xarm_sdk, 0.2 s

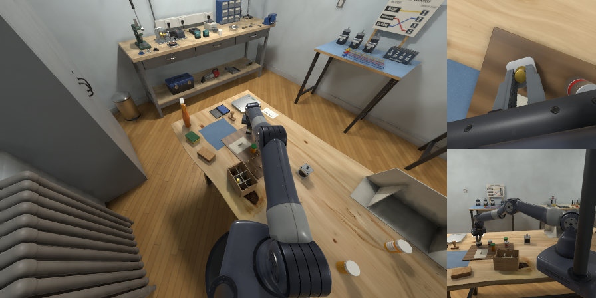R 783 209 77, 34 0 -94, -1 -100 0, 15. Base. Camera 15 176 810, 58 17 -79, 28 -96 0
arm.set_servo_cartesian([783.1, 208.5, 77.1, 179.9, -19.7, -0.3])
arm.set_gripper_position(118)
base.move(0.0, 0.0, 0.0)

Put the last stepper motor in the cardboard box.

arm.set_servo_cartesian([782.4, 207.8, 120.8, 180.0, -19.9, -0.3])
arm.set_gripper_position(2)
base.move(0.1, -0.1, 0.0)
